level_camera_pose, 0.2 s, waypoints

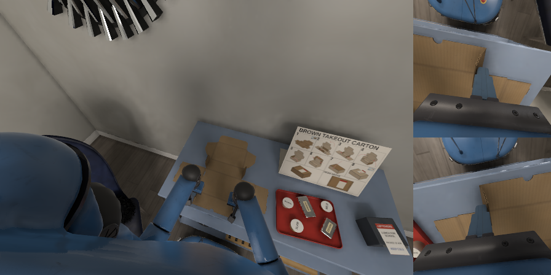R 143 835 216, 1 100 0, -94 0 34, 0. L -63 834 290, 0 100 0, -94 0 34, 0. Base. Head 20 52. Camera 1701, 0 79 61, 100 0 0
R536709304501600500406500534000 L484708323500600500406500534000 B500500500 E500500

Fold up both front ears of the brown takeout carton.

R528715307500600500406500534000 L492714320500600500406500535000 E503500
